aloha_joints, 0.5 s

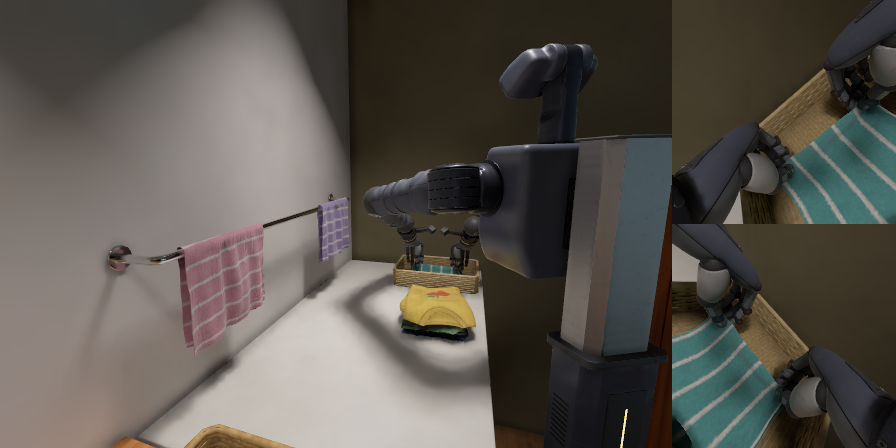R joints 86 21 -117 89 43 -59 102, 610 -74 59, 2 5 -100, 99 -17 2, 0, tips 17 46 122, 22 58 126, 4 54 124, -12 51 122, -27 53 109. L joints 81 18 -108 58 96 -30 1, 684 58 59, -3 -5 -100, -79 61 0, 0, tips 18 -43 123, 22 -58 126, 4 -56 126, -12 -51 122, -28 -53 109. Torso joints 707. Base. Camera -639 584 492, 98 -13 -18, -14 -99 -3
[1.406, 0.323, -1.881, 1.006, 1.677, -0.531, 0.025, 0.00, 0.018, -0.043, 0.123, 0.022, -0.058, 0.126, 0.004, -0.056, 0.126, -0.012, -0.051, 0.122, -0.028, -0.053, 0.109, 1.509, 0.370, -2.041, 1.547, 0.752, -1.027, 1.783, 0.00, 0.017, 0.046, 0.122, 0.022, 0.058, 0.126, 0.004, 0.054, 0.124, -0.012, 0.051, 0.122, -0.027, 0.053, 0.109, 0.707, 0.000, 0.000, 0.000]

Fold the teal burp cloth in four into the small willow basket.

[1.302, 0.193, -1.783, 0.738, 1.763, -0.559, -0.189, 0.00, 0.017, -0.057, 0.117, 0.020, -0.046, 0.121, 0.004, -0.051, 0.123, -0.012, -0.051, 0.122, -0.027, -0.053, 0.109, 1.447, 0.355, -2.044, 1.414, 0.736, -0.939, 1.733, 0.00, 0.017, 0.057, 0.116, 0.021, 0.045, 0.121, 0.004, 0.051, 0.122, -0.012, 0.051, 0.122, -0.027, 0.053, 0.109, 0.707, 0.000, 0.000, 0.000]
